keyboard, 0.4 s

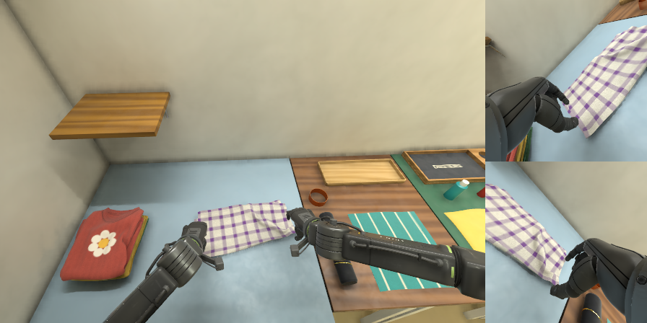R 156 629 323, -3 99 13, -25 -13 96, 36, tips 13 7 105, 13 73 105, 5 37 62, -8 34 55, -18 33 50. L -116 627 280, 0 99 13, -1 13 -99, 17, tips 13 -19 105, 13 -60 105, 5 -36 62, -9 -33 56, -18 -33 50. Base. Camera 706, 0 72 70, 100 0 0

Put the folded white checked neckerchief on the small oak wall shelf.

R> a17 r3 s8 k1 x14 thumb 0 5 0 index 0 -6 0 L> d8 r4 w29 k1 e11
